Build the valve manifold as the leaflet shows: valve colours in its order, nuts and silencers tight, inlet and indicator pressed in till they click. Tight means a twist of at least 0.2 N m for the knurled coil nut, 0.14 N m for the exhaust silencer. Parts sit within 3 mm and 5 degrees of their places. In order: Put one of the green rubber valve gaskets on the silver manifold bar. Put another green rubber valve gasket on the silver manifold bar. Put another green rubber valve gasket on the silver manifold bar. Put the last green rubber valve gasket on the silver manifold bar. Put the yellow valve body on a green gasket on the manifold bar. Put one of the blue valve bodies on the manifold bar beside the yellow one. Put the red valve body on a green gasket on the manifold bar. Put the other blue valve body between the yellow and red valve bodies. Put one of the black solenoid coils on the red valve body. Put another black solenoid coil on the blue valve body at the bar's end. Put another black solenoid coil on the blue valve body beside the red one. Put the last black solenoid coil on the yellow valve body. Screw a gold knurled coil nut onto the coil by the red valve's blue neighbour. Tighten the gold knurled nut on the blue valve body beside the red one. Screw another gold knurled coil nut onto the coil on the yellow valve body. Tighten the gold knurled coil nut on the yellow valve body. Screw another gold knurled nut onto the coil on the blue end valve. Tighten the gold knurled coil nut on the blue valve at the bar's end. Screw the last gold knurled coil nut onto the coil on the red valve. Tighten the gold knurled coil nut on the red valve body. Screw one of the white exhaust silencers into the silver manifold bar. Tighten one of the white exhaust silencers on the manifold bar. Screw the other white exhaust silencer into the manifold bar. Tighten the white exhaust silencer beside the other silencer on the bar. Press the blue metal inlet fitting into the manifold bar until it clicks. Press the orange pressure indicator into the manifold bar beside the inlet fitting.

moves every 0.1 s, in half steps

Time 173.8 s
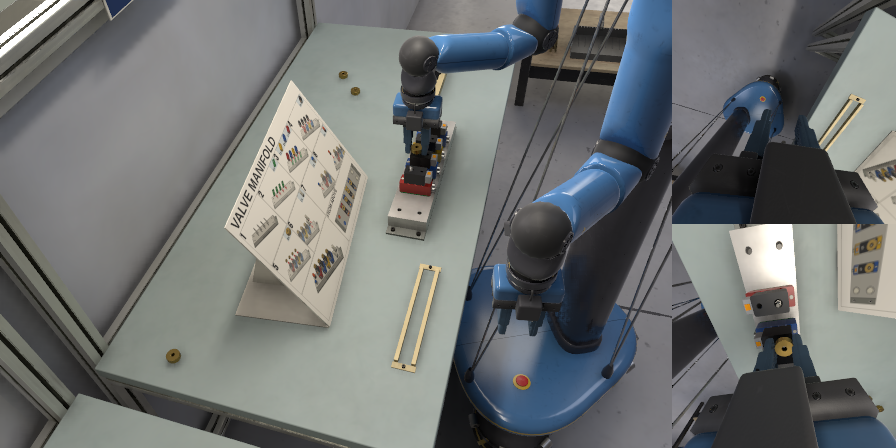C547 R524713494500600500407500536025e590671536 L553707374500600500401500512036e604671431

R500502500500618500500
R500502500500618500500
R500502500500616500500
R500502500500616500500
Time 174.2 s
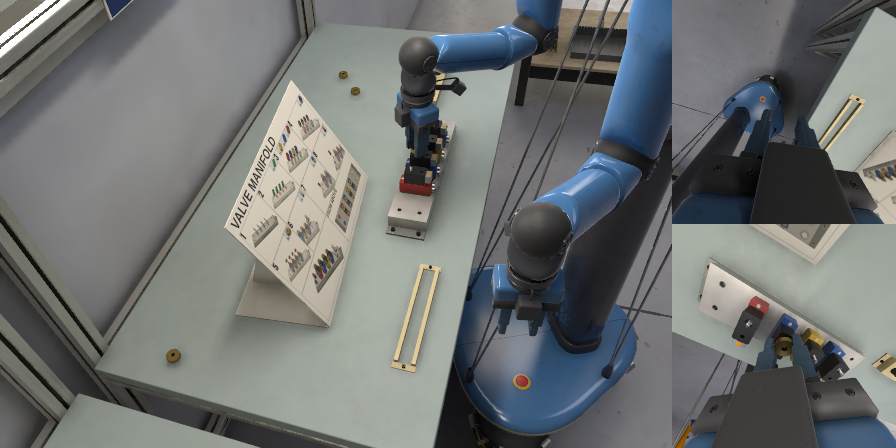C547 R524713494500600500469500595025e590671536 L553707374500600500401500512036e604671431

R500502500500618500500
R500502500500618500500
R500502500500618500500
R500502500500618500500
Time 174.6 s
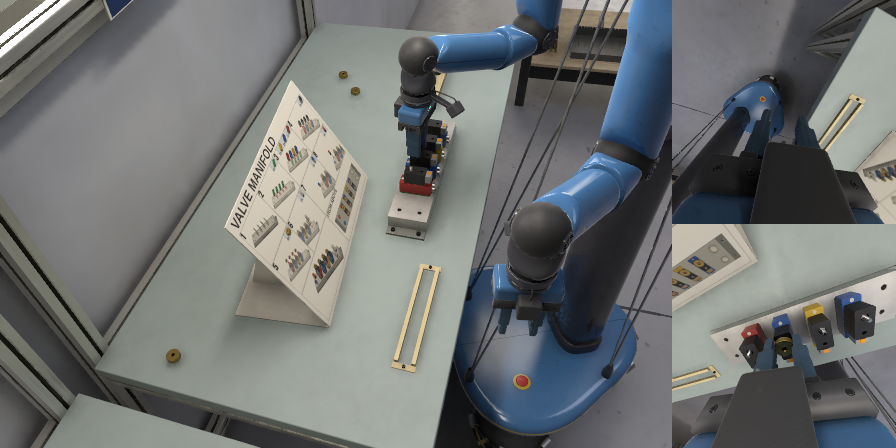C547 R524713494500600500554500584025e590671536 L553707374500600500401500512036e604671431

R500502500500618500500
R500502500500618500500
R500502500500616500500
R500502500500618500500
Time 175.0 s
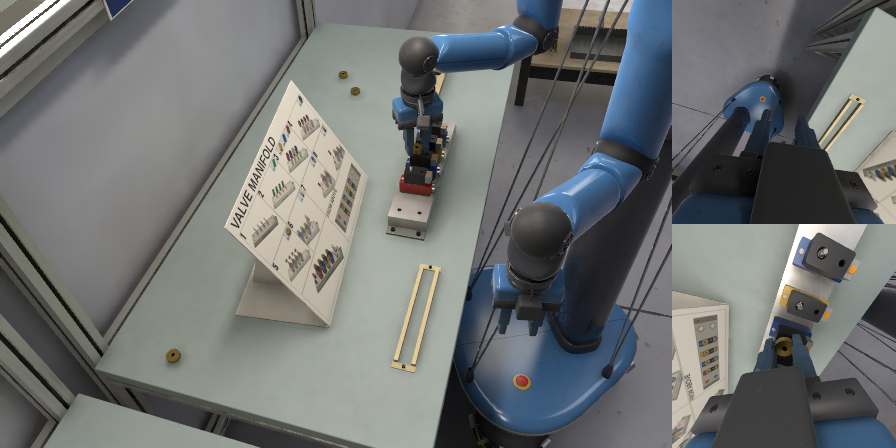C547 R524713494500600500599500511025e590671536 L553707374500600500401500512036e604671431

R500502500500616500500
R500502500500616500500
R500502500500610500500
R500502500500568500500
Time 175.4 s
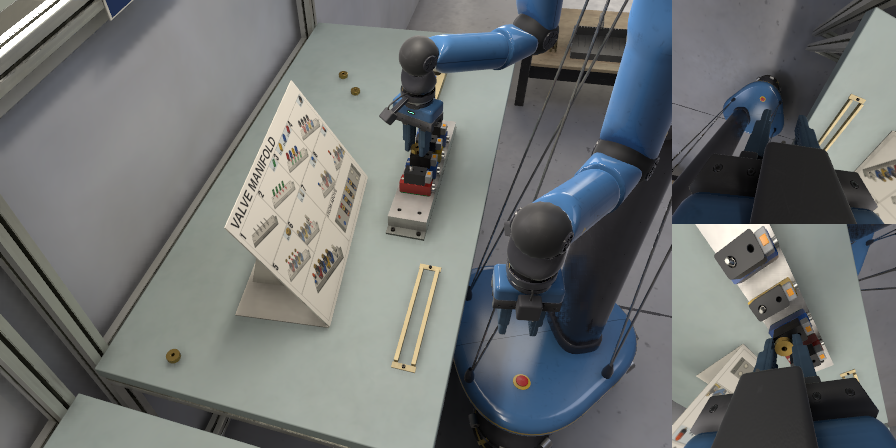C547 R524713494500600500577500436025e591671536 L553707374500600500401500512036e604671431

R500502500500526500500
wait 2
R500502500500500500510
R500502500500500500508
hold
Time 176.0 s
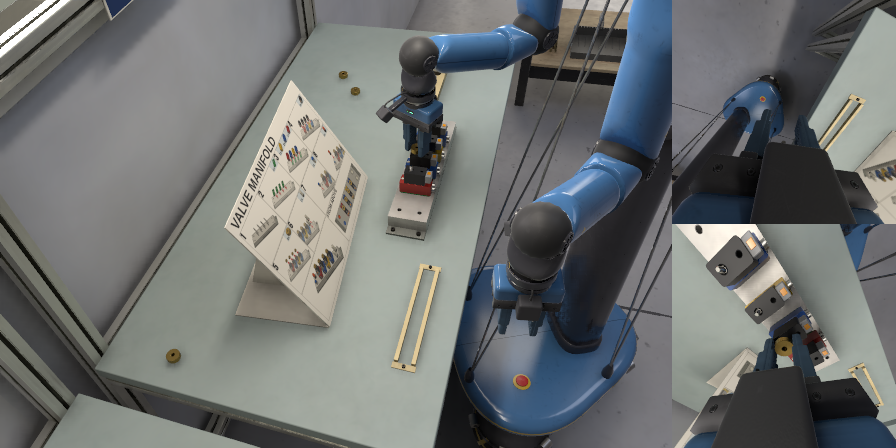C547 R524713494500600500573500432025e591671536 L553707374500600500401500512036e604671431

hold
R500500500500492500500
R500498500500450500500
R500498500500406500500
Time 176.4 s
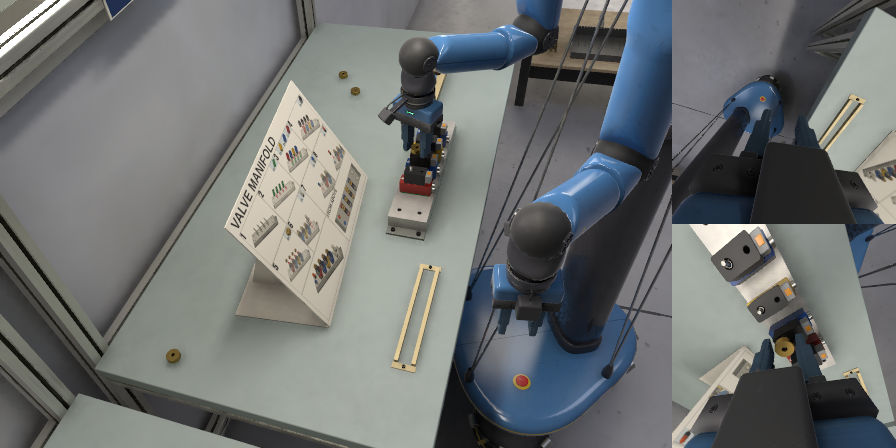C547 R524714494500600500578500438033e591671536 L553707374500600500401500512036e604671431

R500498500500388500500
R500498500500384500500
R500500500500384500500
R500500500500384500500
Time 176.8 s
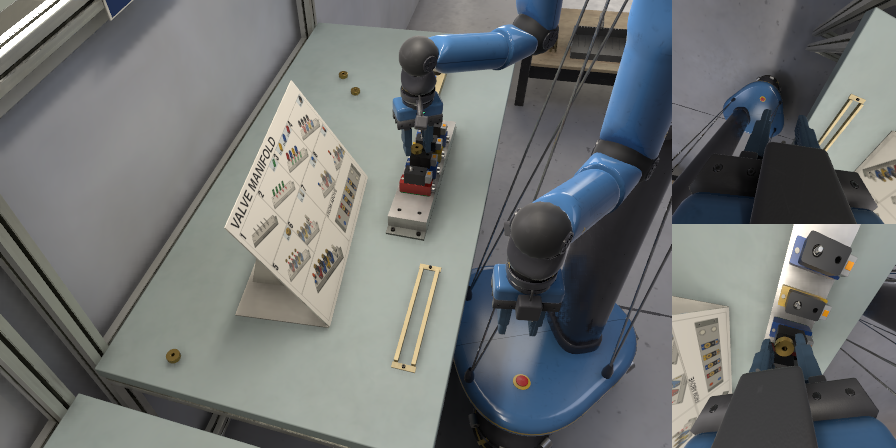C547 R524713494500600500596500528033e591671536 L553707374500600500401500512036e604671431

R500500500500384500500
R500500500500384500500
R500500500500384500500
R500500500500384500500
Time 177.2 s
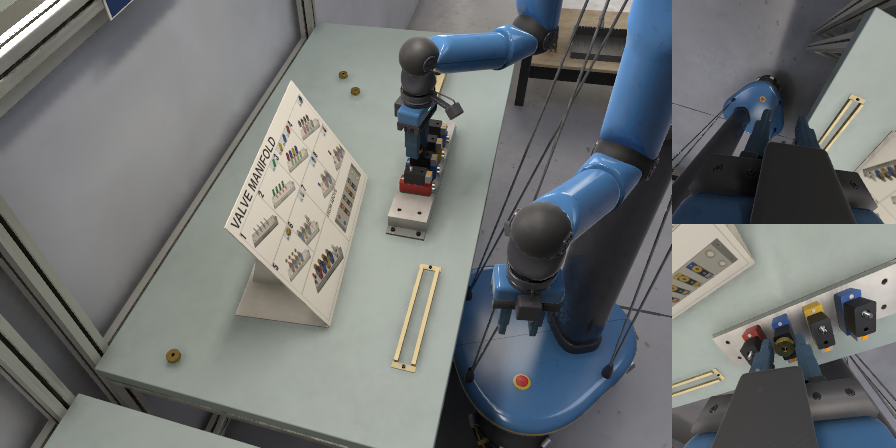C547 R524714494500600500539500592033e591671536 L553707374500600500401500512036e604671431

R500498500500384500500
R500498500501384498500
R500500500500384500500
R500500500500382500500
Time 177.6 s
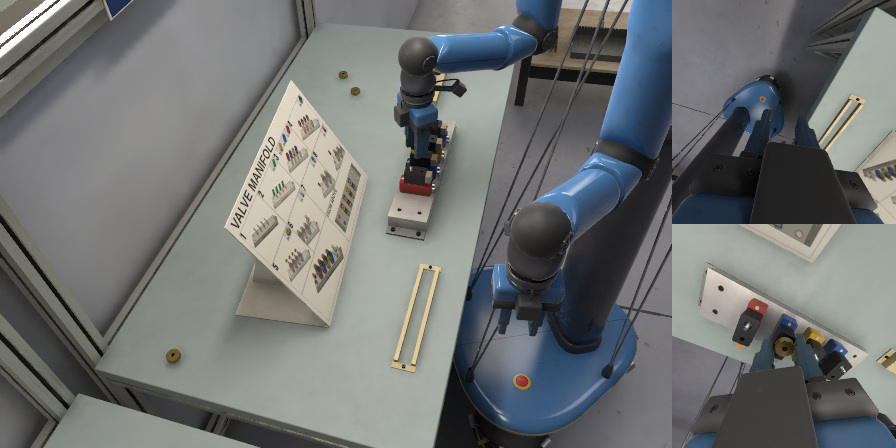C547 R524713494500600500454500589033e590671536 L553707374500600500401500512036e604671431

R500500500500384500500
R500500500500384500500
R500500500500384500500
R500500500500384500500
